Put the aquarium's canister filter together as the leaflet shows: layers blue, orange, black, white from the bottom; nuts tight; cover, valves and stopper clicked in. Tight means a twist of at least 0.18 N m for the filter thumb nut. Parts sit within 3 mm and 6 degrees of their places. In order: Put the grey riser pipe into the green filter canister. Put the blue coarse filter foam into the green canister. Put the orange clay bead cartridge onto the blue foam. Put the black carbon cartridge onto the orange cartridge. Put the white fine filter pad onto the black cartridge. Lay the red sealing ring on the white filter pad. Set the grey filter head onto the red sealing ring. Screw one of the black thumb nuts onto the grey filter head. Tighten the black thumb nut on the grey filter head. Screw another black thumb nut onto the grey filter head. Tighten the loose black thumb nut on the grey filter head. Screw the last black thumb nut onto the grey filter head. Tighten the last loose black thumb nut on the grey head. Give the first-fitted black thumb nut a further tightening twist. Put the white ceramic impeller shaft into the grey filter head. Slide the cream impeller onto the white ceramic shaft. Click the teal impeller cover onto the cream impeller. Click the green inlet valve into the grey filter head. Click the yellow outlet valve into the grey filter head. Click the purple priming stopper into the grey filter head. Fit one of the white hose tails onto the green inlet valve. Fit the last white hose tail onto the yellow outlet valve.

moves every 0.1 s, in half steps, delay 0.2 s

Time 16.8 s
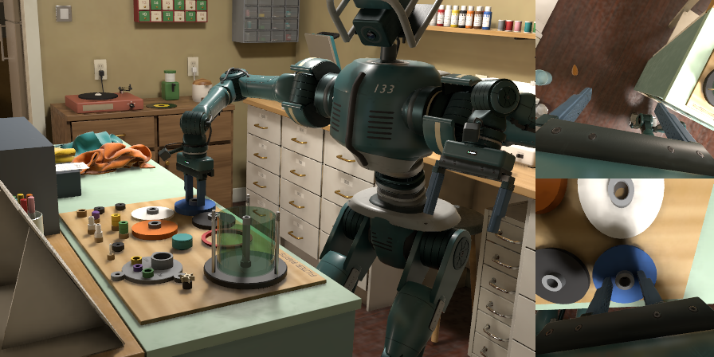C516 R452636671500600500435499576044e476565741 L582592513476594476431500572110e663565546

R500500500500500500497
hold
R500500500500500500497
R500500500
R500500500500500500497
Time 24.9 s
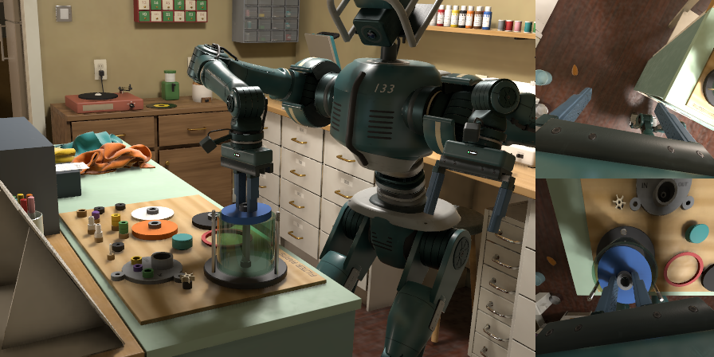C516 R490605570502600498434502575025e464541641 L582592513476594476431500572110e663565546

hold
R500498500
R502496500
R500484500
R500472500
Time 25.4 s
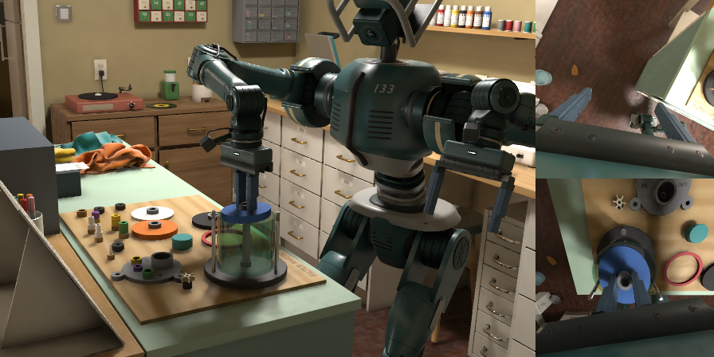C516 R490604570502600498434503575024e464541641 L582592513476594476431500572110e663565546

R500466498
R498468498
R498482498
R500494500
hold
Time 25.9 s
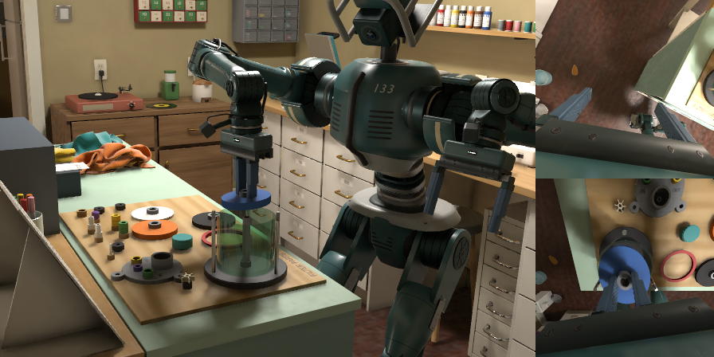C516 R489596569502600498433503575024e465538641 L582592513476594476431500572110e663565546

hold
R500512500502500502500
R500522502
R502524502500500502500
R500522502500502502500
R500522500
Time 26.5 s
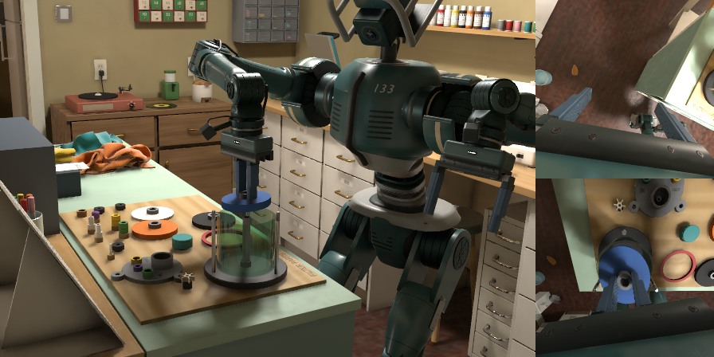C516 R490599570501600500433501575024e465539641 L582592513476594476431500572110e663565546

R500520500
R500520500
R500520500
R500512500
hold
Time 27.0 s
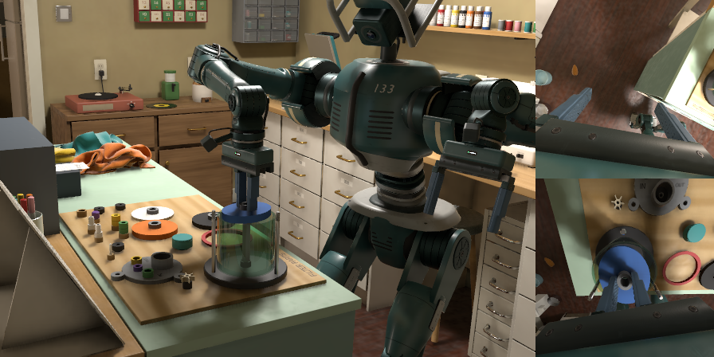C516 R490605570501600500434500575024e464541640 L582592513476594476431500572110e663565546

hold
R498504502
R498496502
R500496500
hold
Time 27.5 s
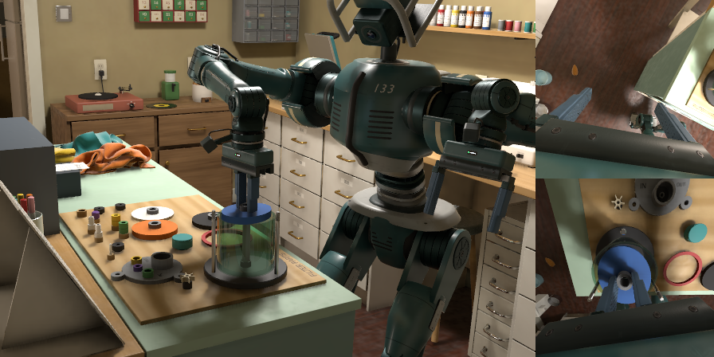C516 R490605570501600499434501575024e464541640 L582592513476594476431500572110e663565546

hold
R500498500
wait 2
R500484500
R500468498e506478501
R498464498
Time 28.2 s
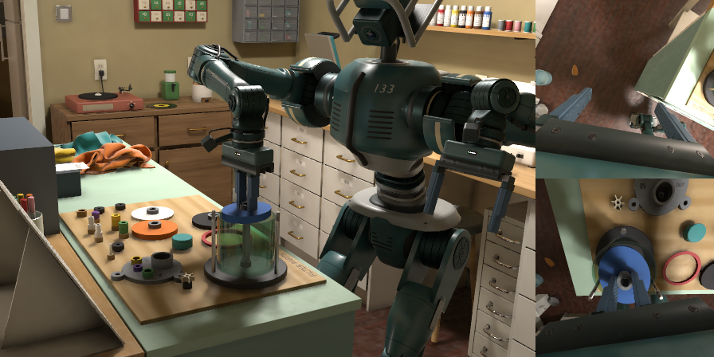C516 R490604570501600500434500575024e464541640 L582592513476594476431500572110e663565546

R498468498
R498480498
hold
hold
hold
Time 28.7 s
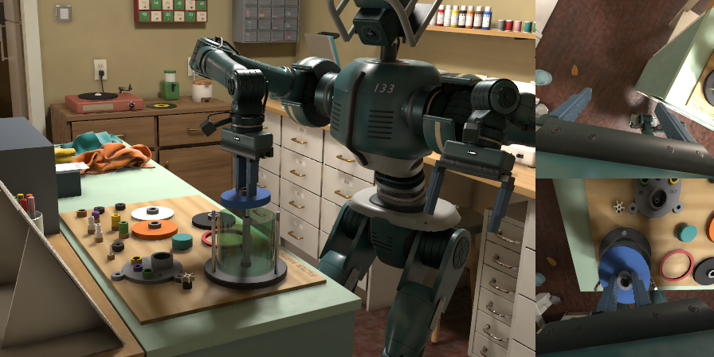C516 R489596569501600500434501575024e466537640 L582592513476594476431500572110e663565546

R502512502
R502522502
R500526502
R500524502
R500522502498500498500
R500520500
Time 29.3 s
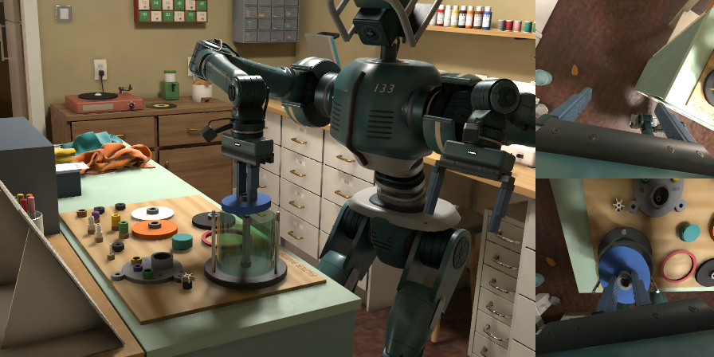C516 R490600570501600500434501575024e465538640 L582592513476594476431500572110e663565546

R500520500
R502520500
R500514500
hold
hold
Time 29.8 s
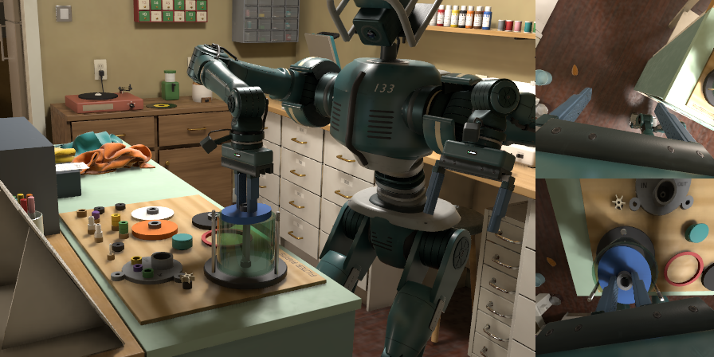C516 R490605570501600498434502575024e464541640 L582592513476594476431500572110e663565546

R500512502
R500510502
R498504502
R498498502
R500496500
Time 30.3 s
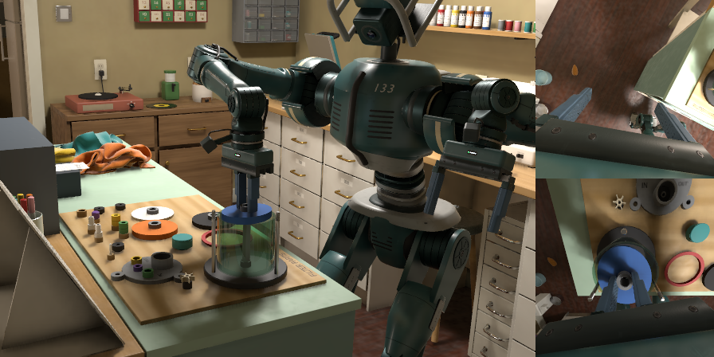C516 R490605570501600498434502575025e464541640 L582592513476594476431500572110e663565546

hold
hold
hold
R498484500
R500468500
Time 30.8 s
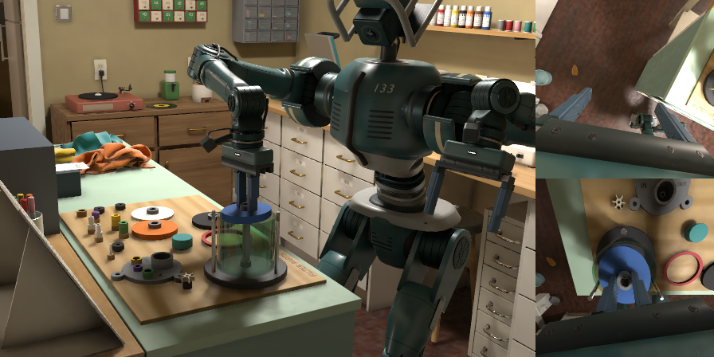C516 R490604570501600499434502575024e464541640 L582592513476594476431500572110e663565546

R500462498
R498468498
R498480498
hold
hold
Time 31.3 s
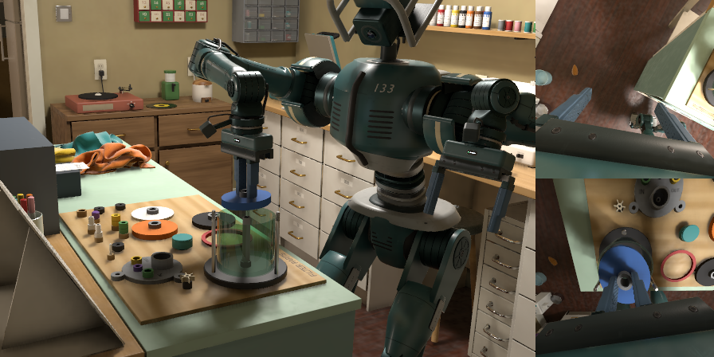C516 R490597569501600499434502575024e465538641 L582592513476594476431500572110e663565546

hold
R502512502
R502524502
R500526502
R500522502
R500520500
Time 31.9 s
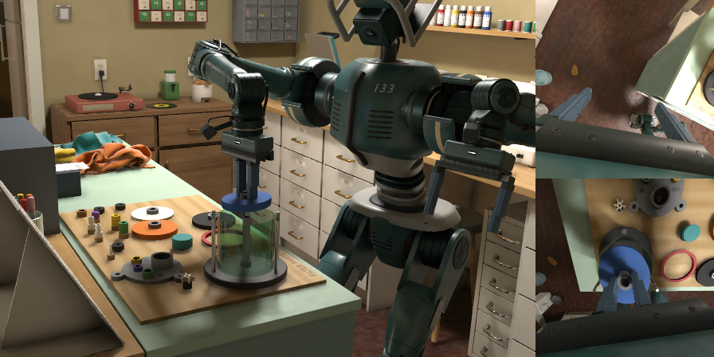C516 R490599570501600499434502575024e465539641 L582592513476594476431500572110e663565546

R500520500
R500522500
R500518500e503500495
R500512500e504496497
Re501504496
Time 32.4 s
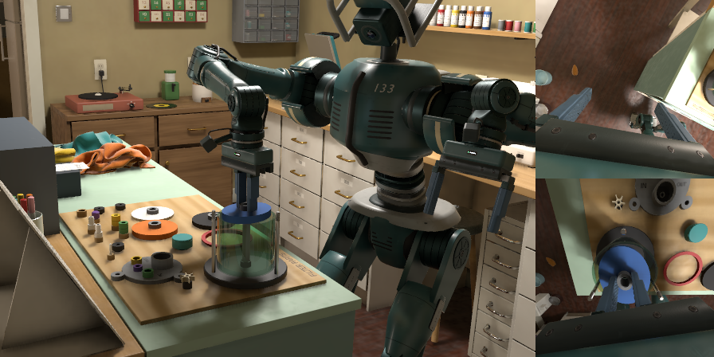C516 R490605570501600499434502575024e464541640 L582592513476594476431500572110e663565546

R500514500502498500500
hold
hold
R500504500
R500496500
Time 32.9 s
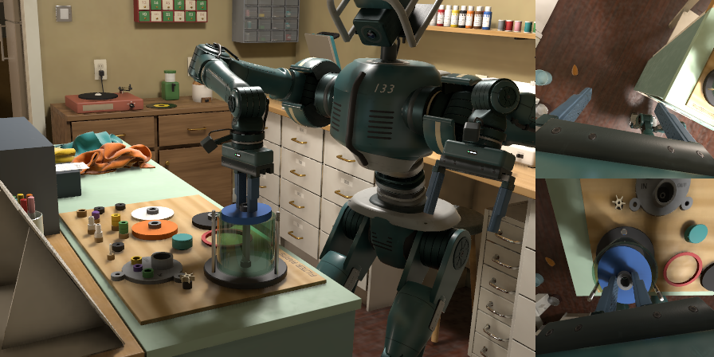C516 R490605570501600499434501575025e465541640 L582592513476594476431500572110e663565546

R500494500
hold
hold
hold
R500484500
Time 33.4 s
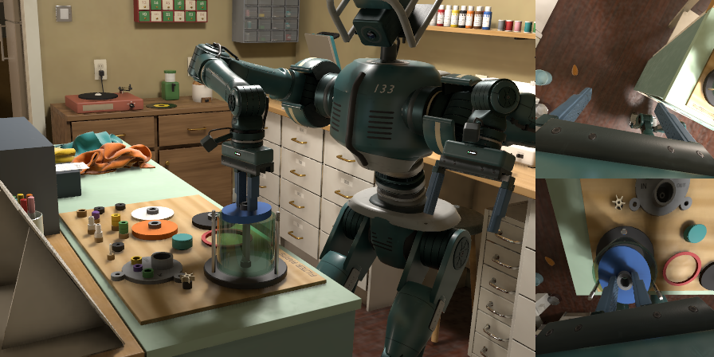C516 R490604570501600499433501575024e465540640 L582592513476594476431500572110e663565546

R500470500
R500464498
R498468498
R498482498
hold
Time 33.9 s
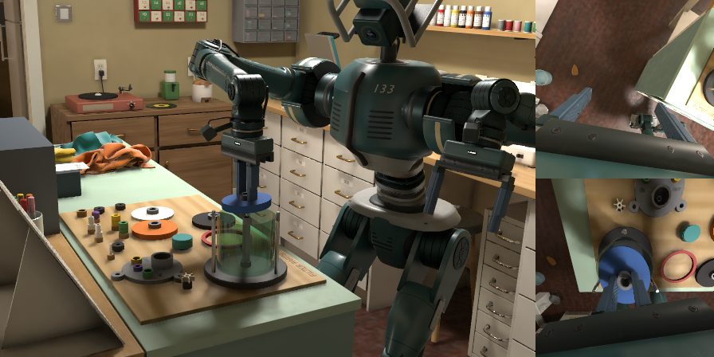C516 R490598570501600499434501575024e465538641 L582592513476594476431500572110e663565546

hold
R502510500
R502520502
R500526502500500502500
R500524500
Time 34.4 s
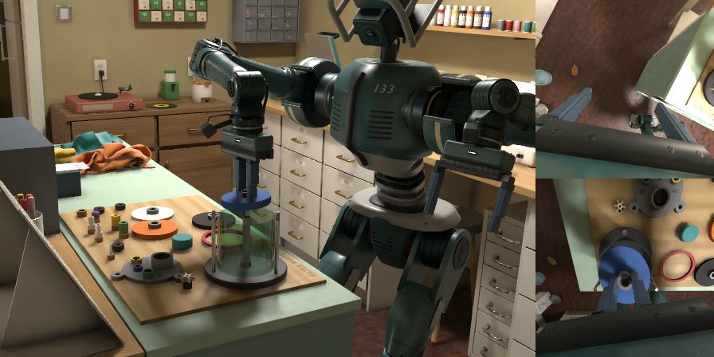C516 R490599570501600499433501575024e465538640 L582592513476594476431500572110e663565546

R502522500
R500518500
R500510500
hold
hold
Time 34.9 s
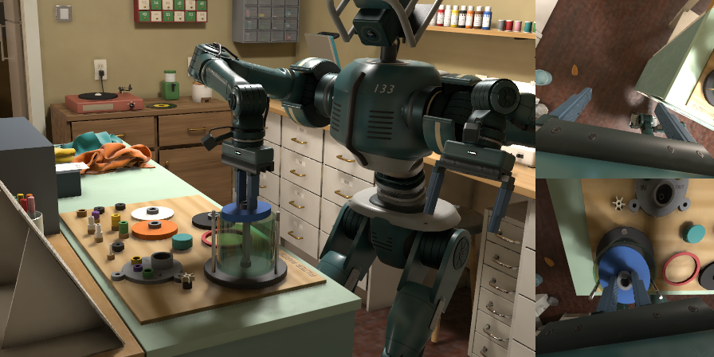C516 R490604570500600500433500575024e465540640 L582592513476594476431500572110e663565546

R500500500500500500496
R500500500500500500509
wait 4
R500502500500500500490
R500504500500500500510
R500504502500500500504
hold
hold
hold
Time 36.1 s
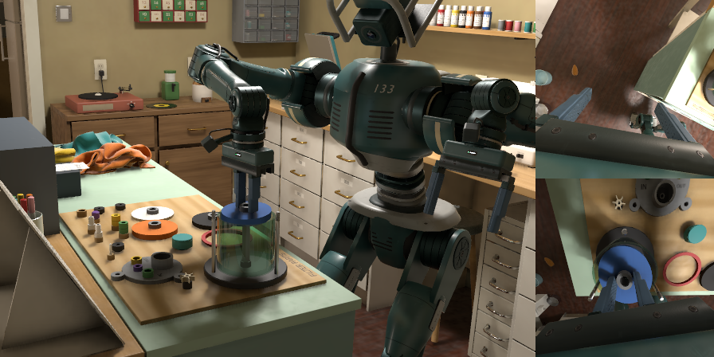C516 R490604570500600500433500575031e465541640 L582592513476594476431500572110e663565546

hold
R500506500
R500512500
hold
hold
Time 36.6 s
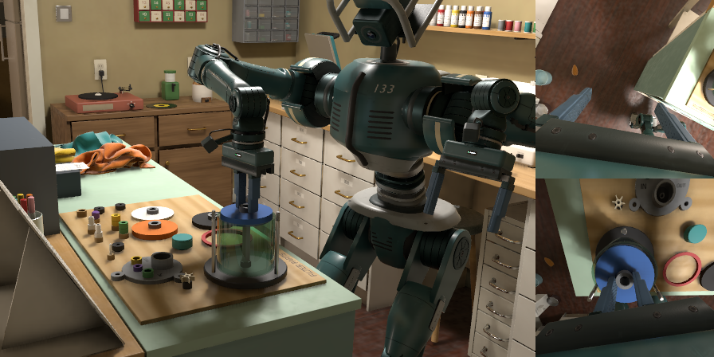C516 R490605570500600499433501575028e464541640 L582592513476594476431500572110e663565546

hold
hold
R500518500
R500538500
R500550500
R500552500
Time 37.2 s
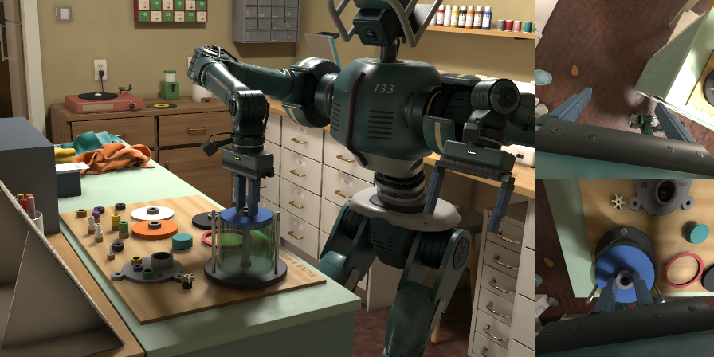C516 R490608570500600499434500575028e464542640 L582592513476594476431500572110e663565546

R502554500e501520492
R500552500
R500546500
R500538500
R500528500
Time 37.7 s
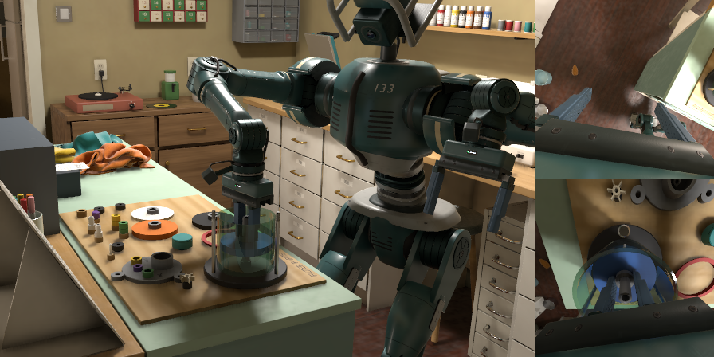C516 R490622570500600500434500575030e464549638 L582592513476594476431500572110e663565546

R500520500
R500510500
hold
hold
R500506500500500500511
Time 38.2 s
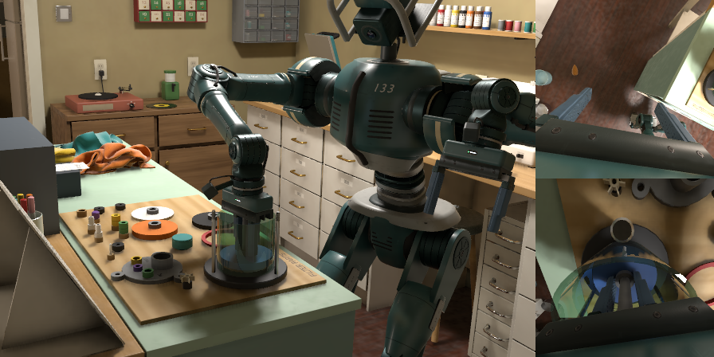C516 R490628569500600499434500575031e464552637 L582592513476594476431500572110e663565546

hold
hold
hold
R500490502
R500470502
R500444498
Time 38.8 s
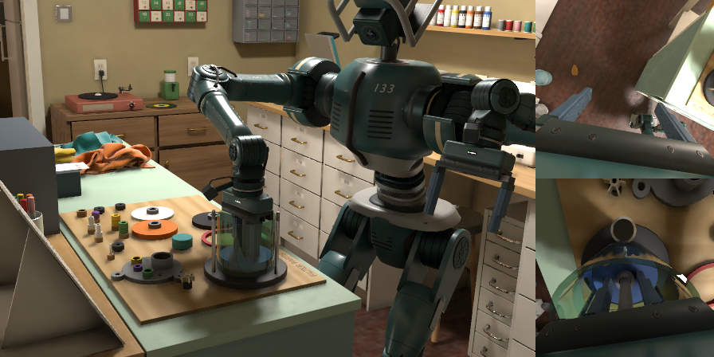C516 R490629569500600499434501575042e464553637 L582592513476594476430500572110e663565546

R500420498
R498408500
R493408505
R484420515
R474442525e491466532
